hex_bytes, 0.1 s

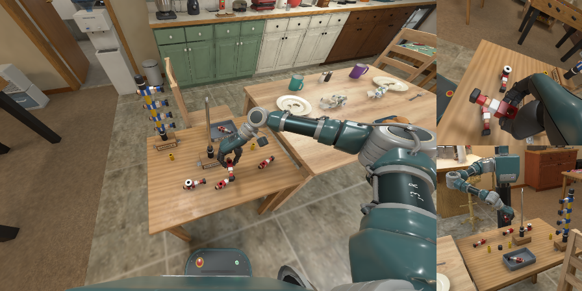R 45 520 319, 3 97 -23, -100 1 -8, 18, tips 15 30 124, 23 63 125, 6 63 125, -10 43 56, -22 42 50. Base. Head 0 51. Camera 654, 0 78 62, 100 0 0

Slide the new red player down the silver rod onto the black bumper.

743741872823805731F5F800800800800800800800800800800800800800800800800800800800800
